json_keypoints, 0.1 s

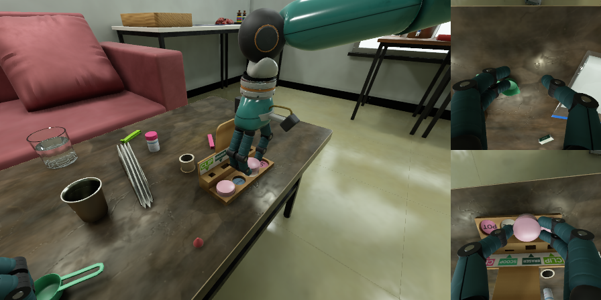R 406 -288 81, -1 0 -100, -22 98 0, 35, tips 0 -26 145, 12 25 146, -12 27 147. L 337 122 82, -1 0 -100, -21 98 0, 46, tips 0 32 145, 12 -31 146, -12 -31 146. Base. Head -34 34. Camera 158 -50 337, 69 -47 -56, -56 -83 0
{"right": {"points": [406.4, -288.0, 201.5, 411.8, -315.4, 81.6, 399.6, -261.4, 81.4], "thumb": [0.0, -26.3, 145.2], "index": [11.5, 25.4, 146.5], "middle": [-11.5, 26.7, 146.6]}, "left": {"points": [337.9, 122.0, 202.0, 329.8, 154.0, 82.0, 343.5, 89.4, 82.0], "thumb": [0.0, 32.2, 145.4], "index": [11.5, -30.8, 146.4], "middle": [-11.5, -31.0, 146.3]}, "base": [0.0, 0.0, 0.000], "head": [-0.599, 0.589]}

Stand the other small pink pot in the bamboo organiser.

{"right": {"points": [428.9, -338.5, 192.5, 433.5, -359.3, 72.7, 424.6, -319.6, 72.3], "thumb": [0.0, -19.6, 143.4], "index": [11.5, 20.4, 145.5], "middle": [-11.5, 21.8, 145.9]}, "left": {"points": [338.0, 121.9, 201.9, 329.8, 154.2, 81.9, 343.6, 89.2, 81.9], "thumb": [0.0, 31.9, 145.4], "index": [11.5, -30.2, 146.4]}, "base": [0.0, 0.1, 0.000]}
